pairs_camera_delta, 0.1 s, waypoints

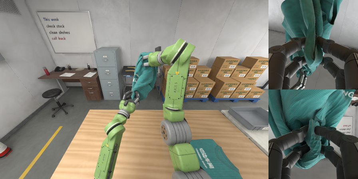R 83 -172 547, -30 -19 94, -95 17 -27, 3, tips 19 -10 145, 18 8 143, -18 9 144, -18 -10 145. L 0 31 591, 35 -61 71, -93 -19 30, 1, tips 18 10 144, 18 -7 142, -18 -8 143, -18 8 143. Base. Head 0 33. Camera 1669, 0 -84 -55

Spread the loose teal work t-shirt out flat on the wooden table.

R: position x=+16 y=+28 z=+30 rotation rx=-2.3 ry=+0.9 rz=-0.4 grip=-3 thumb thumb_x=+0 thumb_y=+23 thumb_z=-12 index index_x=+0 index_y=-29 index_z=-18 middle middle_x=+0 middle_y=-31 middle_z=-20 ring ring_x=+0 ring_y=+33 ring_z=-20 | L: position x=-28 y=-9 z=-31 rotation rx=-1.4 ry=+0.9 rz=+1.2 grip=-1 thumb thumb_x=+0 thumb_y=-20 thumb_z=-12 index index_x=+0 index_y=+28 index_z=-17 middle middle_x=+0 middle_y=+29 middle_z=-18 ring ring_x=+0 ring_y=-29 ring_z=-18 | base forward=+1 left=+0 turn_left=+0.0 | head pan=+0.3 tilt=+0.9
